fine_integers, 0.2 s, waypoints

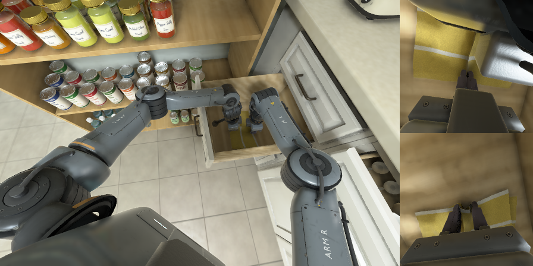R 618 -75 478, 11 -20 -97, -85 -53 1, 28. L 567 25 470, 14 -22 -97, -83 -56 0, 4. Base. Head 31 69. Camera 207 29 1179, 31 19 -93, 52 -85 0
61781,-7499,47793,26327,-14598,2941,2762,56749,2469,46980,26452,-14047,3508,437,0,0,0,5481,12013

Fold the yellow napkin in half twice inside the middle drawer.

61603,-8649,49889,26431,-14576,3019,0,56779,2463,46990,26538,-13920,3581,576,-24,-33,1,5382,11978
